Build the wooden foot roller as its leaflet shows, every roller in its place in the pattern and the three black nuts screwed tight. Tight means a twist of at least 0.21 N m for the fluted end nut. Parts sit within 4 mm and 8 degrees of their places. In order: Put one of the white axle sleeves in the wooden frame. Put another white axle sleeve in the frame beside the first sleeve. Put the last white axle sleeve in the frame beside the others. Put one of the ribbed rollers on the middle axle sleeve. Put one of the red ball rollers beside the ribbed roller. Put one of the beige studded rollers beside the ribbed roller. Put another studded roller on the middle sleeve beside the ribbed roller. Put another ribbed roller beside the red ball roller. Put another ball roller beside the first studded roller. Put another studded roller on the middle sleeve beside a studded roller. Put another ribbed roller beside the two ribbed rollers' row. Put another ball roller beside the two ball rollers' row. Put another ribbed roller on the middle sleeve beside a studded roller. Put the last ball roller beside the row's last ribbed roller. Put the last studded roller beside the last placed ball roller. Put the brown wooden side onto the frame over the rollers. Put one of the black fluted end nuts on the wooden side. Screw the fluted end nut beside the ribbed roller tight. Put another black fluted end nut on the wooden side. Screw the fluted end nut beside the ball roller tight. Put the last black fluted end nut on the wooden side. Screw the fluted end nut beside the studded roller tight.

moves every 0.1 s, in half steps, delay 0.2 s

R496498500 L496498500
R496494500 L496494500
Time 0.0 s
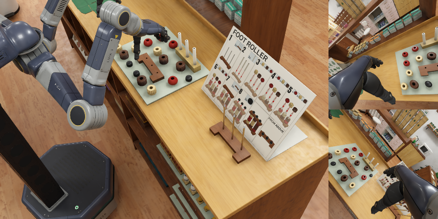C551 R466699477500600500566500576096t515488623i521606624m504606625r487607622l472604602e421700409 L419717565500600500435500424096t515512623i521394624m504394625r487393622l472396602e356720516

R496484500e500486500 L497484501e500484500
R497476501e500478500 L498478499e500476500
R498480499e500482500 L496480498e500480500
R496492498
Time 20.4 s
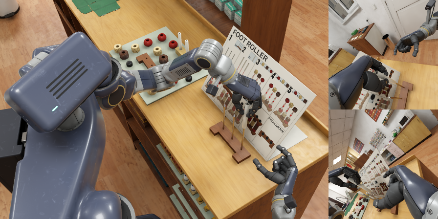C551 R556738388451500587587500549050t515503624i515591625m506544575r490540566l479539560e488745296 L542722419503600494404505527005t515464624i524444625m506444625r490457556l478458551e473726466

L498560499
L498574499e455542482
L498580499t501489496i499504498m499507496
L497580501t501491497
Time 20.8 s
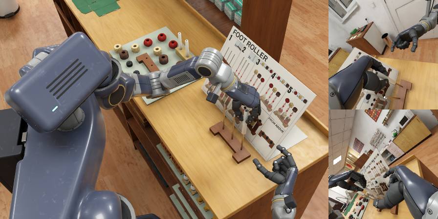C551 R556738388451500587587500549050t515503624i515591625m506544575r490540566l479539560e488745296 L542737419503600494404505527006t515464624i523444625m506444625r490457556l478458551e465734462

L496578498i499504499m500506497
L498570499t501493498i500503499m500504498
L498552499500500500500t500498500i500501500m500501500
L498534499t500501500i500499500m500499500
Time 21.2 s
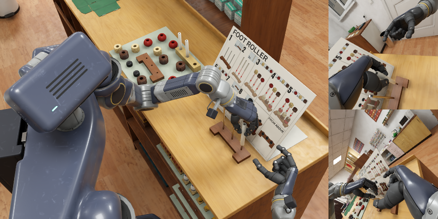C551 R556738388451500587587500549050t515503624i515591625m506544575r490540566l479539560e488745296 L542753419503600494404505527006t516465624i523443625m506444625r490457556l478458551e455743456

L497516501t500502500i500498500m500498500
Lt500503500i500497500m500497500
Lt500504500i500496500m500496500
Li500495500m500495500r500500503l500501501
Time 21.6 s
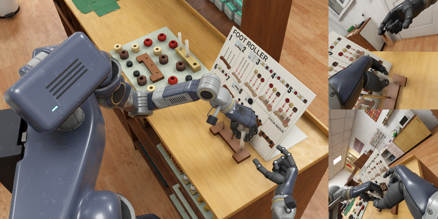C551 R556738388451500587587500549050t515503624i515591625m506544575r490540566l479539560e488745296 L542756419503600494404505527011t515467625i523441625m506441625r490457556l478458551e452746453

Lm500496500r500501504l501502505
L498500499t500501500r500502507l500501504
L498496499r500501504l500501503
L498480499r500500503l500500502e514488517
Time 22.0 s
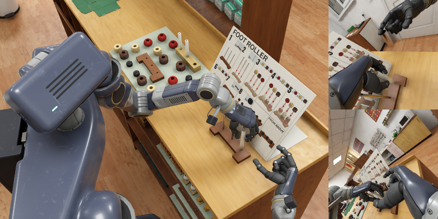C551 R556738388451500587587500549050t515503624i515591625m506544575r490540566l479539560e488745296 L542756419503600494404505527019t515470625i524436625m506436625r490459561l479460555e452746453

L498456499r500500502e525478525
L497428501r500500502l500500502e544464533
L495404504t500504500i500496500m500496500r500500502e554452539
L489398519r500500502l500500502e550446541
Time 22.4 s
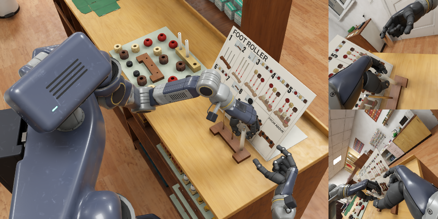C551 R556738388451500587587500549050t515503624i515591625m506544575r490540566l479539560e488745296 L542747419503600494404505527019t515470625i524436625m506436625r490459564l478460557e457741458

L482408541499498502500
L471446575499496502500t500502500r500501501l501500501
L460486606499496502500i500499500
L457506620499496502500l501501501
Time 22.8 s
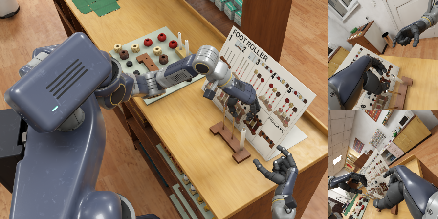C551 R556738388451500587587500549050t515503624i515591625m506544575r490540566l479539560e488745296 L538729428503600494403504525027t515474625i524432625m506432625r490459566l478460559e462733466

L456510622499494502500e435508515
L457508620499494502500
L458508618501494503500
L458508618501494503500
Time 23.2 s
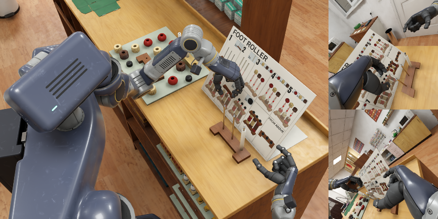C551 R555738388451500587587500549050t515503624i515591625m506544575r490540566l479539560e488745296 L528731458502600492402504521028t515475625i524432625m506432625r490460566l479461560e448735469

L457508620
L458506618499496502500e468480521
L458506618499494502500e470474525
L457506620501494503500
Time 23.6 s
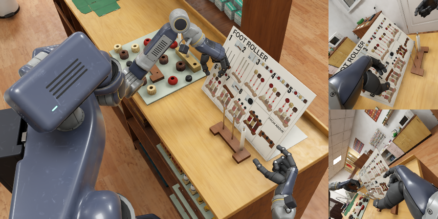C551 R556738388451500587587500549050t515503624i515591625m506544575r490540566l479539560e488745296 L520733481501600492402502518028t515475625i524432625m506432625r490460566l479461560e440733472

L456508618501494503500
L457508616502494501500
L458506618502494501500
L458506618502494501500e496448537
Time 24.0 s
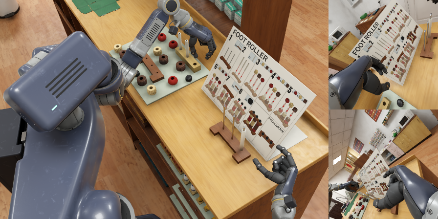C551 R556738388451501587587500549050t515503624i515591625m506544575r490540566l479539560e488745296 L510735507500600491401501514028t515475625i524432625m506432625r490460566l479461560e436727477

L457506616501494503500
L461510604
L469516586502496501500
L480526553
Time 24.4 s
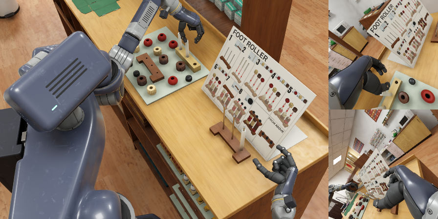C551 R555738388451501587587500549050t515503624i515591625m506544575r490540566l479539560e488745296 L501738535499600491401500510028t515475625i524432625m506432625r490460566l479461560e437715485

L490530522
L497520505
hold
hold
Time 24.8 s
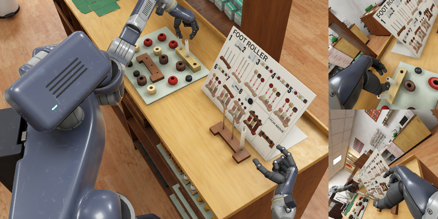C551 R556738388451500587587500549050t515503624i515591625m506544575r490540566l479539560e488745296 L499743540499600491400500509028t515475625i524432625m506432625r490460566l479461560e438712486

hold
L497512496500498500500
L498528495
L500540496
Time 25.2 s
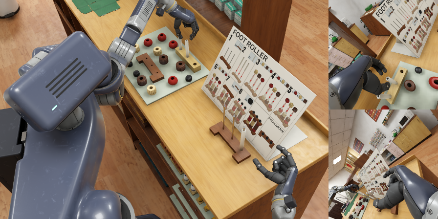C551 R555738388451500587587500549050t515503624i515591625m506544575r490540566l479539560e488745296 L499744540499600491400500509028t515475625i524432625m506432625r490460566l479461560e438712486

L500546496
L499544497
L499534497t500495500i500503500m500504500
L499524497t500494500i500504500m500505500
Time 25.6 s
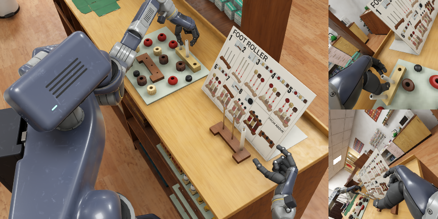C551 R556738388451501587587500549050t515503624i515591625m506544575r490540566l479539560e488745296 L499755540499600491400499508028t515475625i524432625m506432625r490460566l479461560e439716484

L497520496m500505500
L497512496t500495500i500504500m500505500
Lt500495500i500504500m500505500
Lt500495500i500504500m500505500
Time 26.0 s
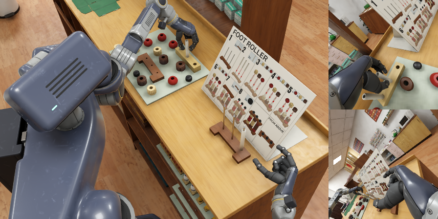C551 R556738388451501587587500549050t515503624i515591625m506544575r490540566l479539560e488745296 L499759540499600491400500508017t515469625i524436625m506438625r490460566l479461560e439718483

Lt500496500i500504500m500504500
Lt499500500i500504501m500501500
Lt500498499i500501500m500502499
L498494499t500493498i500501499m500504498r500500499l500500499
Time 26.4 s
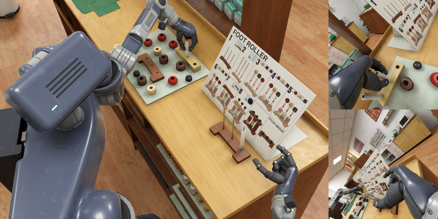C551 R556738388451500587587500549050t515503624i515591625m506544575r490540566l479539560e488745296 L499759540499600491400500508009t515466625i524441626m506441626r490460566l479461560e439718483

L498478499t501487496i499502498m500506497r500500497l500500497
L499456497499500497500t501485495i499504498m500508496l501500497e494482511
L497426496r500500497
L500406488t500490497m499507497r500500497l501499497
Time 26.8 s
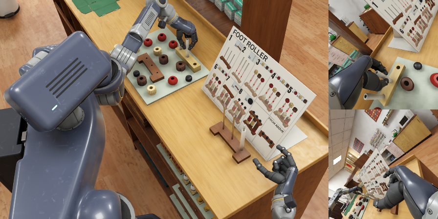C551 R556738388451501587587500549050t515503624i515591625m506544575r490540566l479539560e488745296 L499754540500600491400500508006t516463624i523442625m506442625r490460564l479461557e438716484

L511408456500502500500t499492497i500503499r500500497
L522426418500504500500t499491497r500500497l500500498
L531448394501506498500r500500497l500500498
L535462382501506498500t500489497i499504499l500500498e494540478
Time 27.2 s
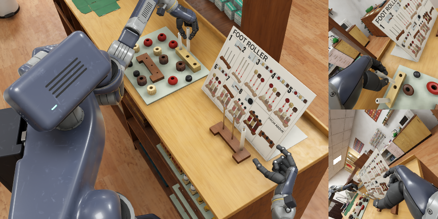C551 R555738388451501587587500549050t515503624i515591625m506544575r490540566l479539560e488745296 L502736531500600492400501510006t516463624i524442624m506442625r491460561l479460555e436716484

L536468379501506498500t500488496m500507497r500499498l500499498e500534479
L536468379501506498500i499505499m500508497e509530480
L536468379499506497500i499505498r499499498l500499499e518524485
L536468380498506499500l500499499e523518487
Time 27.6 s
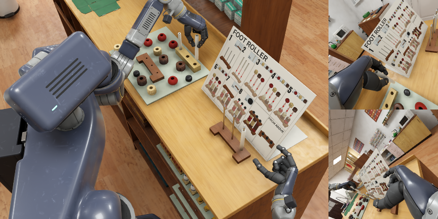C551 R556738388451501587587500549050t515503624i515591625m506544575r490540566l479539560e488745296 L511727503501600494401502514005t516462624i524442625m506442626r491460558l479460552e436724479

L536468380500506500500i499504498r499499499e530512491
L536468380501506498500e533506493
L534468379499506497500e539500496
L534468379499506497500m500508496r500498499e547492498
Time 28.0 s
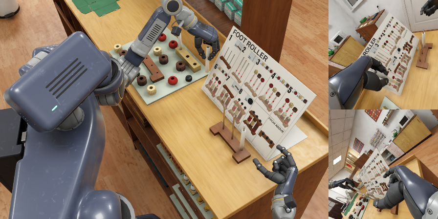C551 R556738388451500587587500549050t515503624i515591625m506544575r490540566l479539560e488745296 L520721477502600494402503519005t516462624i524442624m506442626r490459557l478459551e442727477

L536468380501506498500e555486500
L536468380501506498500t499490496m500507496e564480500
L536468380501506498500t499492497i499502499m500506497e572474498
L534472384501506498500e575472493
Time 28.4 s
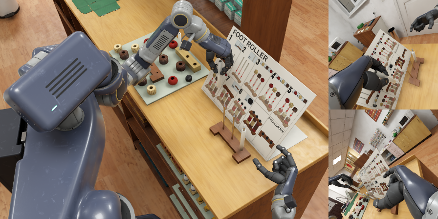C551 R556738388451500587587500549050t515503624i515591625m506544575r490540566l479539560e488745296 L527715455503600495403504522005t516463624i524442624m506442625r490457556l478459551e453724477

L529492397501506498500e560484485
L523514419499504497500e538502480
L512528452
L502534483
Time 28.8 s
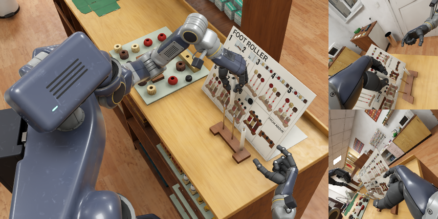C551 R556738388451500587587500549050t515503624i515591625m506544575r490540566l479539560e488745296 L535714431503600496404504527006t516463624i523442624m506442625r490457556l478459551e466720475

L498522499
hold
hold
hold
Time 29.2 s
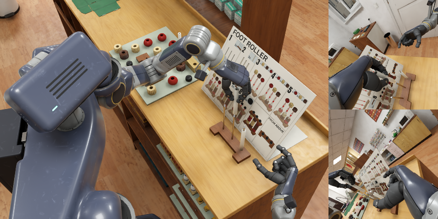C551 R555738388451501587587500549050t515503624i515591625m506544575r490540566l479539560e488745296 L535718431504600495404505526006t516463624i523442624m506442625r490457556l478459551e465724473

hold
L496500498
L496504500
L497508501
L498510499
L499510497
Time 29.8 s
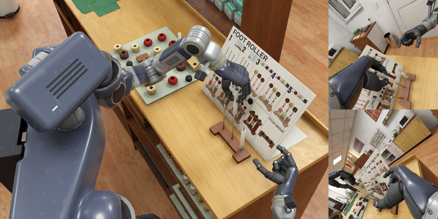C551 R556738388451500587587500549050t515503624i515591625m506544575r490540566l479539560e488745296 L535719431504600495404505526006t516463624i523442624m506442625r490457556l478459551e464725472

L499510497
L496510498503500499500
L496508498
hold
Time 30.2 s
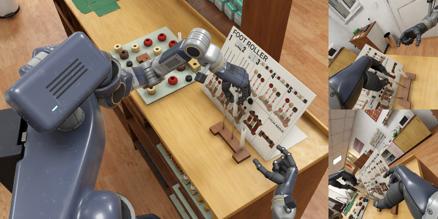C551 R556738388451500587587500549050t515503624i515591625m506544575r490540566l479539560e488745296 L535721431504600496404505526006t516463624i523442624m506442625r490457556l478459551e463727471

Lt498492498
hold
hold
L498518499
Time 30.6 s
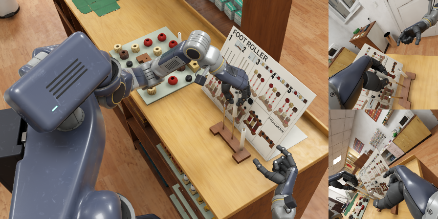C551 R556738388451500587587500549050t515503624i515591625m506544575r490540566l479539560e488745296 L535722431504600497404505526006t515463624i523442624m506442625r490457556l478459551e463727471

L498540499
L496562498
L496574498
L498580499t500490497e452546467
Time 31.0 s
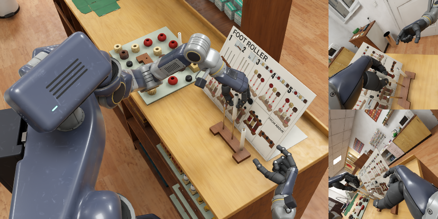C551 R556738388451500587587500549050t515503624i515591625m506544575r490540566l479539560e488745296 L535728431504600496404505526006t515463624i523442624m506442625r490457556l478459551e458733468

L498580499i500503500m500507497e453540465
L498578499
L498570499t500492497i500502499m500506497
L498552499t500497499i500500499m500502499
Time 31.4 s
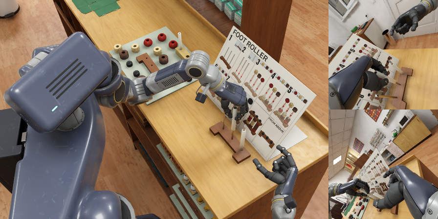C551 R556738388451500587587500549050t515503624i515591625m506544575r490540566l479539560e488745296 L535748431504600496404505526006t515463624i523442625m506442626r490457556l478459551e448742460

L498534499t500501500i500499500m500499500
L498516499t500502500i499498500m500498500
L498504499t500503500i499496500m500497500
Lt500504500i500495500m500496500
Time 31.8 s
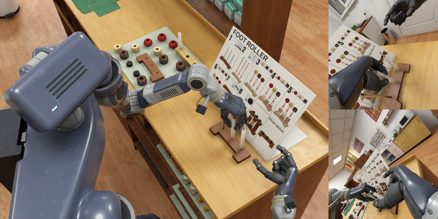C551 R556738388451500587587500549050t515503624i515591625m506544575r490540566l479539560e488745296 L535757431504600496404505526009t515465624i523441624m506440626r490457556l478459551e443747454

Lt500505500i501495501m500496500r500500503l500501502
Li501498501r500501504l500502505
Li500500501r500502507l500501504
L498496499i500501500
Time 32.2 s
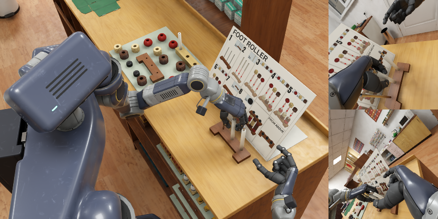C551 R556738388451500587587500549050t515503624i515591625m506544575r490540566l479539560e488745296 L535757431504600497404505526018t515469624i524435625m506436626r490457558l478459552e443747454

L498478499r500500503l501500502
L496456500r500500502
L496426500r500500502l500500502
L495404504t500504500i500496500m500496499l500500502e554446559
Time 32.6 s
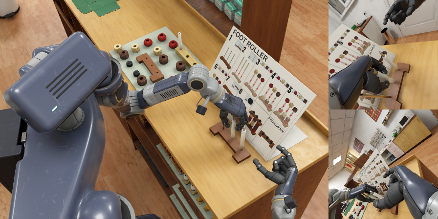C551 R556738388451500587587500549050t515503624i515591625m506544575r490540566l479539560e488745296 L535752431504600497404505526019t515470624i524436625m506435626r490459564l479460557e445745457

L492396519499498502500r500501501
L482406541499496502500m500497500r500501501
L471446575499492502500l501500501
L460488608499488502500t500501500i500499500
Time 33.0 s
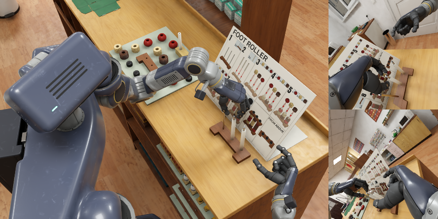C551 R556738388451500587587500549050t515503624i515591625m506544575r490540566l479539560e488745296 L534733434504600497403505525026t515474624i524433625m506432625r490460565l478460559e454734468

L456506622497484501500e435508506
L456508622497484501500e440504506
L457508620499486502500e451500505
L458508618499486502500e460496506
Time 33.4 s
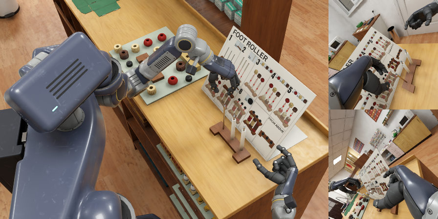C551 R555738388451501587587500549050t515503624i515591625m506544575r490540566l479539560e488745296 L524730460504600495401504514028t515475624i524432625m507432625r490460566l479460559e442734470

L457508620499484502500e465490510
L457508620499484502500
L457506620499484502500
L457506620499486502500
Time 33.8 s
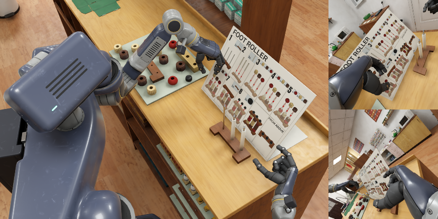C551 R556738388451500587587500549050t515503624i515591625m506544575r490540566l479539560e488745296 L516732483503600494400503504028t515475624i524432625m507432625r490460566l479460559e434733472

L456506619501484503500e483472523
L456506618501484503500e484466525
L456506618499484502500e490462527
L458506618500486500500e498458529
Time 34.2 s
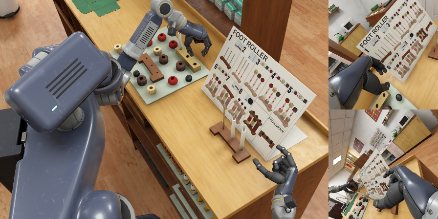C551 R556738388451501587587500549050t515503624i515591625m506544575r490540566l479539560e488745296 L507734510502600493400501493028t515475624i524432625m507432625r490460566l479460559e430727477

L458506618500486500500e503452531
L459508617502484501500
L460512606501486503500
L467516589501488503500
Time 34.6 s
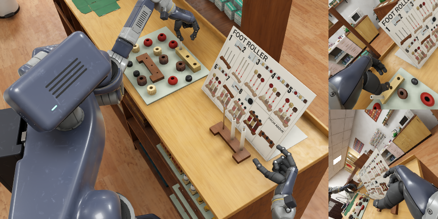C551 R555738388451501587587500549050t515503624i515591625m506544575r490540566l479539560e488745296 L497736536502600491402501482028t515475624i524432625m507432625r490460566l479460559e431717483

L481524556502492501500
L492530523
L498520504
hold
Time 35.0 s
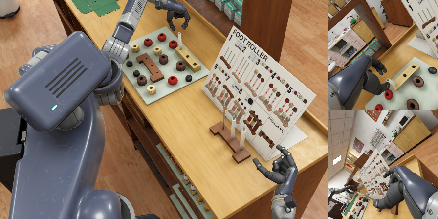C551 R555738388451501587587500549050t515503624i515591625m506544575r490540566l479539560e488745296 L491741553502600491403500475028t515475624i524432625m506432625r490460566l479460559e434710487

hold
hold
L499512497500498500500
L500528496
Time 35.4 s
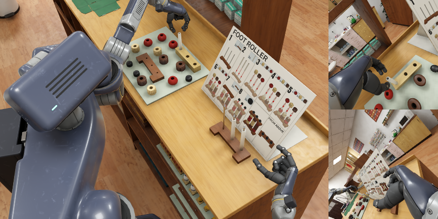C551 R555738388451500587587500549050t515503624i515591625m506544575r490540566l479539560e488745296 L491743553502600492403500475028t515475624i524432625m506432625r490460566l479460559e434711486

L500542496499498497500
L500546496
L497542496
L497534496502500501500t500496500i500503500m500505500
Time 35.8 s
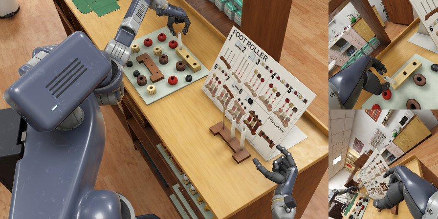C551 R556738388451501587587500549050t515503624i515591625m506544575r490540566l479539560e488745296 L492751553503600491404500473028t515475624i524432625m506432625r490460566l479460559e434715484

L499526497t500495500i500504500
L499520497t500495500i500504500m500505500
L499512497t500496500i500504500m500505500
Lt500496500i500504500m500505500
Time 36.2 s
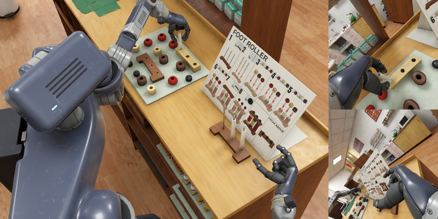C551 R556738388451501587587500549050t515503624i515591625m506544575r490540566l479539560e488745296 L492758553502600492404500473019t515470624i524435625m506436625r490460566l479460559e435717483

Lt500496500i500504500m500506500
Lt500496500i500505500
Lt500496500i500505500
Lt500497499i500500499m500502499
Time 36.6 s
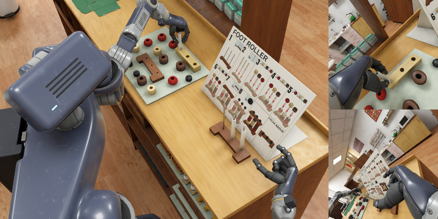C551 R556738388451501587587500549050t515503624i515591625m506544575r490540566l479539560e488745296 L492759553502600492404500473011t515467625i524439625m507442626r490460566l479460559e435717483

L496494498t500493497i499501499m499505497r500499498l500500498
L496478498t501489496i499502499m499507497r500500497
L498456499t501489496i499503499m499507497r500500497l500500497e494480511
L497428496t500489497i499504499m500507497r500500497e491472516
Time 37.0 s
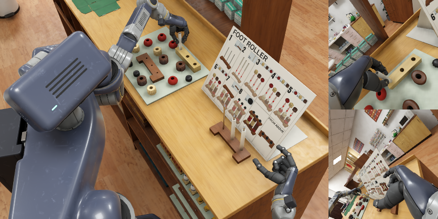C551 R556738388451501587587500549050t515503624i515591625m506544575r490540566l479539560e488745296 L492758553502600492404500473007t516465624i523442625m506443625r490460565l479460558e435717483

L500410488500502500500t499491497i500503499r500500497l501499498e494470515
L510412457500508500500t499493498m500506497r500500497l501499498e491490504
L522426423500512500500r500500497l500499498e486514492
L530452398501514498500t499492497l500500498e485536481
